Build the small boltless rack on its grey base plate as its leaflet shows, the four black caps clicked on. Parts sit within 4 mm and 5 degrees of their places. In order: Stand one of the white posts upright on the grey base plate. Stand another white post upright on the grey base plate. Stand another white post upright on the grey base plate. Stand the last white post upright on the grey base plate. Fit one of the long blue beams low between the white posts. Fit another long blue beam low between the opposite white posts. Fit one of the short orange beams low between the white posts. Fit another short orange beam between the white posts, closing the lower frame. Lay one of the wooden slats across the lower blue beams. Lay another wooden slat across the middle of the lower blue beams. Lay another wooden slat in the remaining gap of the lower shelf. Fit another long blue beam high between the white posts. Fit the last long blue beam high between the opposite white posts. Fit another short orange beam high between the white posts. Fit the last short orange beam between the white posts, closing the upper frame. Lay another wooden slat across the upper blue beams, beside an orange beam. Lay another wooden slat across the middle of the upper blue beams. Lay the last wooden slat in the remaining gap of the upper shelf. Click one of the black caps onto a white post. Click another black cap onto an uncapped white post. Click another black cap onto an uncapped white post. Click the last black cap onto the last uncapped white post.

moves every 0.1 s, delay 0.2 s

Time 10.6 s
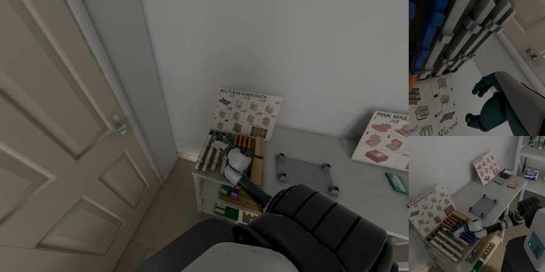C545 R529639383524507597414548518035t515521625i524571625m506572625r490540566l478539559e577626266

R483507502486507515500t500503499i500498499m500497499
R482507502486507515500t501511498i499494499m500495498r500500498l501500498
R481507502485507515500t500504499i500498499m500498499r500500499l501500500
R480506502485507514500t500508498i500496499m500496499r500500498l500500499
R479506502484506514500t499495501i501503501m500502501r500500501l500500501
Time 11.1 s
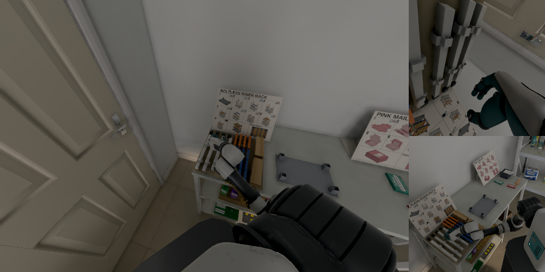C545 R522644384530535589407529520021t516530623i523565624m506566624r490540565l479539558e566631270

R479506502484505514500
R478506502484505514500
R478506501484506514500
R477506501484506513500
R476507500483505513500
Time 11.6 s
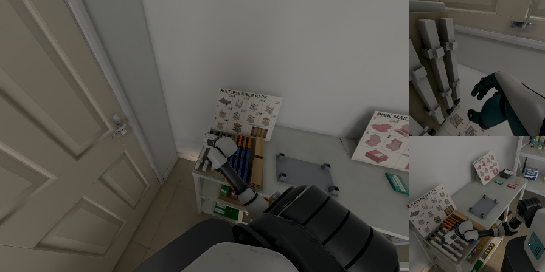C545 R513648384527561575404515523027t515525624i524568625m506568625r490540566l479539559e556632277

R476508500483505513500
R478512500484505511500
R481517500486504510500
R486522499491502507500
R493524499495501504500
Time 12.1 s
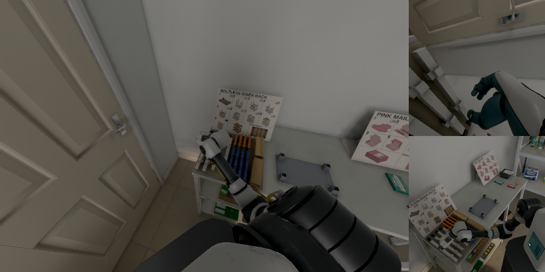C545 R501655384518584551404502530028t515525624i524568625m506568625r490540566l479539559e548631284

R497517499
hold
hold
hold
hold
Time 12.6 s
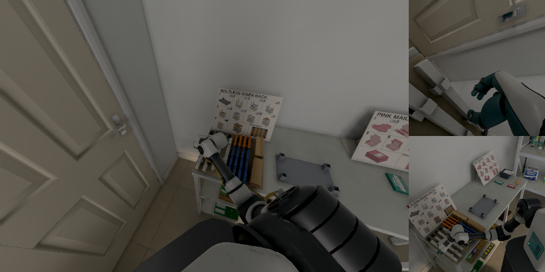C545 R499662383515587547405500530028t515525624i524568625m506568625r490540566l479539559e546632284

hold
R500497499
R499497498
R499497498
hold
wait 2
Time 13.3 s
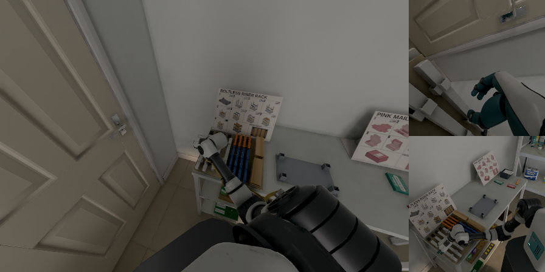C545 R499662383515587547405500530028t515525624i524568625m506568625r490540566l479539559e546632284

R500505499
R501513499
R501518498
R500518499
R500516499
R500514499t500505500i500495500m500496500
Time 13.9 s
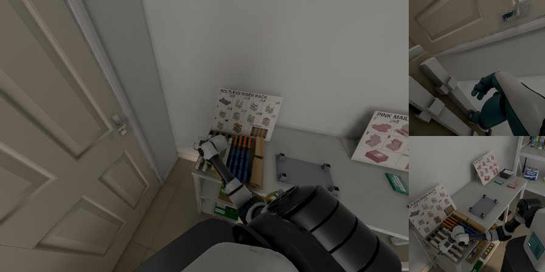C545 R500668383515587547405500530028t515525624i524568625m506568625r490540566l479539559e546632282

R500509499
R499505499t500505500i500494500m500496500
Rt500499500i500494500m500496500
Ri500494500m500496500
Ri500499499m500496500
